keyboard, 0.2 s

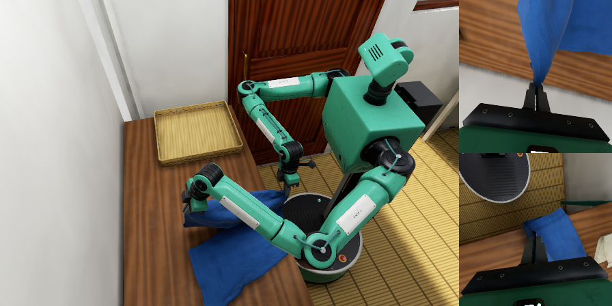R 250 973 645, 5 97 -23, 21 -24 -95, 4. L -143 848 490, -41 91 1, 24 12 -96, 4. Base. Camera 1944, 1 75 67, 100 -1 0

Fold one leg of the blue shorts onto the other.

R> d6 f8 s17 q3 z2 L> d6 f18 s33 i2 q2 z2
